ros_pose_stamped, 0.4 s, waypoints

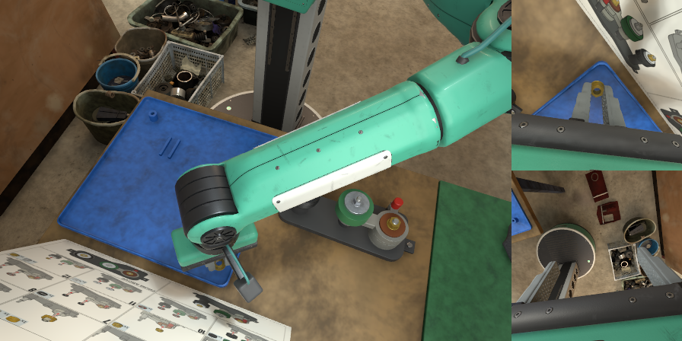R 398 -381 1161, 0 0 -100, 0 -100 0, 110. L 671 201 886, 0 0 -100, 73 -68 0, 16. Camera 822 317 1472, -48 -20 -85, -44 89 4
right_pose: {position: {x: 0.3979, y: -0.3805, z: 1.1608}, orientation: {x: -1.000, y: 0.000, z: 0.002, w: 0.002}}
right_gripper: {position: 0.1100}
left_pose: {position: {x: 0.6709, y: 0.2006, z: 0.8863}, orientation: {x: 0.917, y: 0.398, z: -0.002, w: 0.001}}
left_gripper: {position: 0.0160}

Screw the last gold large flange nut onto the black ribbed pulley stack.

right_pose: {position: {x: 0.3976, y: -0.3809, z: 1.1607}, orientation: {x: -1.000, y: 0.000, z: 0.001, w: 0.001}}
left_pose: {position: {x: 0.6511, y: 0.2093, z: 0.9090}, orientation: {x: 0.795, y: 0.607, z: -0.001, w: 0.001}}
left_gripper: {position: 0.0000}
